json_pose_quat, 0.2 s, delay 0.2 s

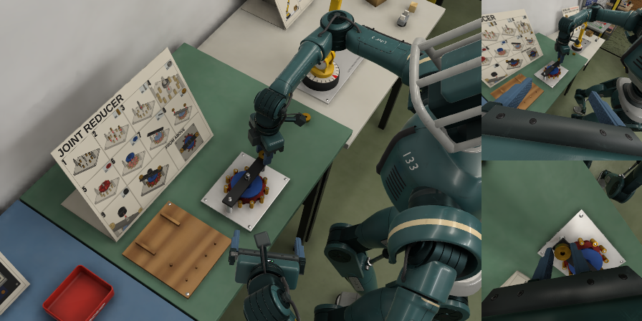R 435 -111 81, 0 -1 -100, -61 80 0, 33. L 368 266 321, 13 -85 -51, -99 -13 -3, 110. Base. Camera 340 815 1363, 10 -57 -82, -97 -23 4
{"right": {"position": [0.435, -0.111, 0.081], "rotation": [0.003, 0.320, -0.948, 0.003], "gripper": 0.033}, "left": {"position": [0.368, 0.266, 0.321], "rotation": [0.314, 0.648, -0.580, 0.381], "gripper": 0.110}, "base": [0.000, 0.000, 0.000]}

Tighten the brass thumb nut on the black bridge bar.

{"right": {"position": [0.435, -0.110, 0.081], "rotation": [0.002, -0.145, -0.989, 0.007], "gripper": 0.024}}
